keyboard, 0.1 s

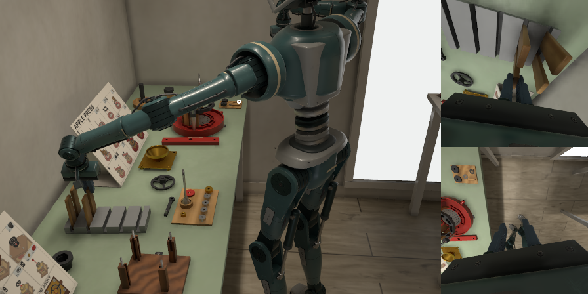R 262 643 1941, 1 100 1, 99 -1 14, 34. L -473 849 1196, 1 95 31, -100 1 2, 9. Base. Camera 973, -2 51 86, 100 4 0

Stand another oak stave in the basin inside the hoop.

L> r1 x9
